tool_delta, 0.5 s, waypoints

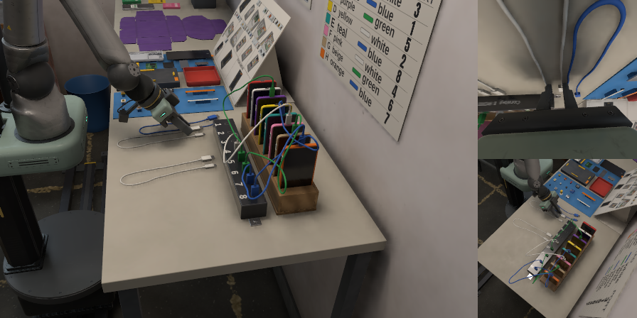R -120 601 969, 60 77 22, -34 0 94, 21. Base. Camera 621, 2 59 81, 100 -4 0

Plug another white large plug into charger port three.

R501505504500500500500 B500499500
